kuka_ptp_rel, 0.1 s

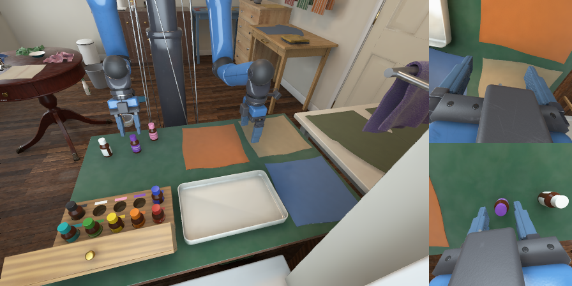R joints -7 -17 130 -2 -93 7, 394 -187 101, 35 0 -94, -1 -100 0, 46. L joints 4 13 102 0 -115 -94, 498 244 112, 0 0 -100, -100 0 0, 94. Torso joints 675. Base. Camera 1023 -44 569, -71 21 -67, 25 97 3

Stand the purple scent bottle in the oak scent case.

R: PTP_REL {A1 0.01, A2 -0.05, A3 -0.03, A4 0.01, A5 0.09, A6 -0.01}
L: PTP_REL {A1 -0.01, A2 -0.02, A3 0.06, A4 0.00, A5 -0.02, A6 0.00}
